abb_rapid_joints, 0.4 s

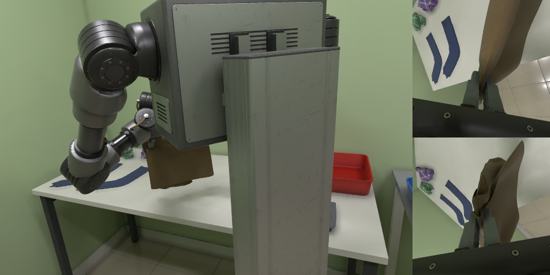R joints 89 23 -110 118 -54 -44 79, 533 -81 306, 54 26 -80, -82 -3 -57, 8. L joints 33 18 -58 118 34 -105 -62, 534 114 302, 57 0 -82, -82 -3 -57, 8. Torso joints 931. Base. Camera -525 324 636, 88 -37 -30, -41 -91 -8
T_ROB_R: MoveAbsJ [89.1,22.7,-110.0,118.0,-54.3,-43.7,79.1], vmax, fine, tool0;
T_ROB_R: g_MoveTo 8.3;
T_ROB_L: MoveAbsJ [33.5,17.9,-58.4,118.4,34.3,-104.8,-62.0], vmax, fine, tool0;
T_ROB_L: g_MoveTo 8.3;
Set_torso [931.2];
Set_base [0.0,0.0,0.0];

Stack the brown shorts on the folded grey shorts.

T_ROB_R: MoveAbsJ [89.2,22.7,-110.0,118.3,-54.6,-44.0,79.6], vmax, fine, tool0;
T_ROB_R: g_MoveTo 5.5;
T_ROB_L: MoveAbsJ [33.5,18.1,-58.6,118.8,34.2,-104.8,-61.7], vmax, fine, tool0;
T_ROB_L: g_MoveTo 5.1;
Set_base [-0.1,0.1,-14.6];
